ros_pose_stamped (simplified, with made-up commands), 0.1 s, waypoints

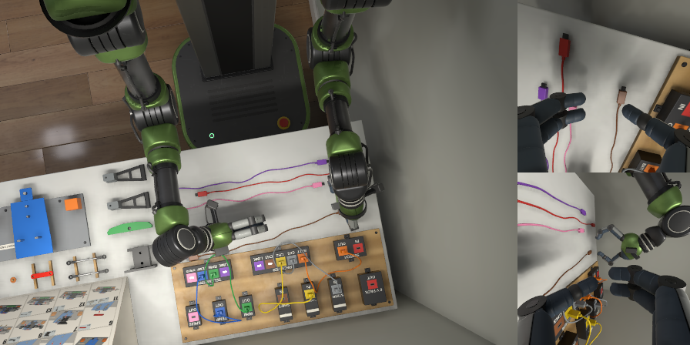R 487 -7 115, -7 97 -25, -7 25 97, 13, tips 0 -16 129, 12 15 130, -12 15 131. L 466 194 39, -4 -1 -100, 99 15 -5, 46, tips 0 32 132, 12 -31 133, -12 -31 133. Base. Camera 461 -22 1401, -7 2 -100, 18 98 0
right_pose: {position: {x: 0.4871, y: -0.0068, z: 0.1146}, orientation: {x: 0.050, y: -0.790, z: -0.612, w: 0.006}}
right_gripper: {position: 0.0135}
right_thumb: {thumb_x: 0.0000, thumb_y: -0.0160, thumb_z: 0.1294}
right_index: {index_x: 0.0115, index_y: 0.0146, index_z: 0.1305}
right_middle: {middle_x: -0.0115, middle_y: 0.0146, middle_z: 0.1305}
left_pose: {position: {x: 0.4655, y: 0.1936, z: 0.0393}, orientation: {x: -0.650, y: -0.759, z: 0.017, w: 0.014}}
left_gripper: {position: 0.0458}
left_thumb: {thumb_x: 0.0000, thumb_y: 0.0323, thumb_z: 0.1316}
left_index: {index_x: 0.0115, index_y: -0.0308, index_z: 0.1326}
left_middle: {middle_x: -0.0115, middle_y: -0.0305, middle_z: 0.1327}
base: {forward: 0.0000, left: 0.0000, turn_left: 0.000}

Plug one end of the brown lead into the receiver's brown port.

right_pose: {position: {x: 0.4879, y: -0.0078, z: 0.1139}, orientation: {x: 0.050, y: -0.789, z: -0.612, w: 0.006}}
right_gripper: {position: 0.0131}
right_thumb: {thumb_x: 0.0000, thumb_y: -0.0162, thumb_z: 0.1295}
right_index: {index_x: 0.0115, index_y: 0.0147, index_z: 0.1307}
right_middle: {middle_x: -0.0115, middle_y: 0.0148, middle_z: 0.1307}
left_pose: {position: {x: 0.4765, y: 0.1950, z: 0.0391}, orientation: {x: -0.651, y: -0.759, z: 0.010, w: 0.009}}
left_gripper: {position: 0.0354}
left_thumb: {thumb_x: 0.0000, thumb_y: 0.0255, thumb_z: 0.1294}
left_index: {index_x: 0.0115, index_y: -0.0240, index_z: 0.1306}
left_middle: {middle_x: -0.0115, middle_y: -0.0245, middle_z: 0.1303}
base: {forward: 0.0000, left: 0.0005, turn_left: 0.000}
